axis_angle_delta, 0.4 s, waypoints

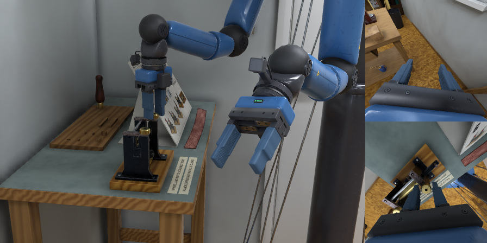R 491 35 160, 0 0 -100, -80 -61 0, 33. L 432 532 231, 61 55 -57, 55 -81 -18, 66. Base. Camera 660 1135 514, -21 -92 -32, -98 22 1

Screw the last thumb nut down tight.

right position: 0.1 0.0 0.0; rotation: 0.00 0.00 1.00 51.3
left position: 0.0 0.0 0.0; rotation: -0.88 0.36 -0.30 0.9
base: 0.0 0.0 0.0
